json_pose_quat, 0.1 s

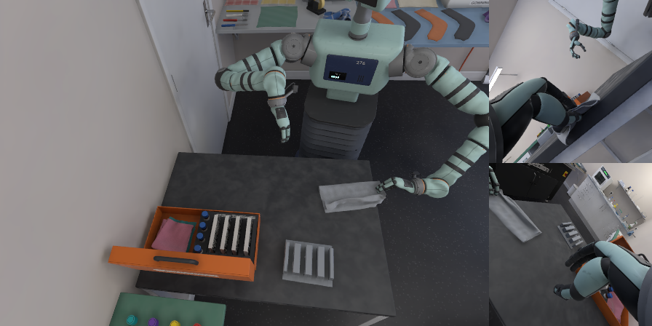R 427 -182 220, 0 0 -100, 88 47 0, 36, tips 13 15 104, 18 63 105, 3 64 105. L 430 213 14, 24 -75 -62, -20 58 -79, 0, tips 12 -32 105, 17 -42 105, 2 -39 105. Base. Camera 1118 -35 1010, -54 -25 -80, -32 94 -8
{"right": {"position": [0.427, -0.182, 0.220], "rotation": [0.001, 0.516, 0.857, 0.000], "gripper": 0.036, "thumb": [0.013, 0.015, 0.104], "index": [0.018, 0.063, 0.105], "middle": [0.003, 0.064, 0.105]}, "left": {"position": [0.430, 0.213, 0.014], "rotation": [0.066, -0.142, 0.887, -0.434], "gripper": 0.000, "thumb": [0.012, -0.032, 0.105], "index": [0.017, -0.042, 0.105], "middle": [0.002, -0.039, 0.105]}, "base": [0.000, 0.000, 0.000]}

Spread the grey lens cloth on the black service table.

{"left": {"position": [0.430, 0.213, 0.016], "rotation": [0.065, -0.142, 0.889, -0.430], "thumb": [0.015, -0.054, 0.095], "index": [0.016, -0.027, 0.098], "middle": [0.004, -0.033, 0.101]}}
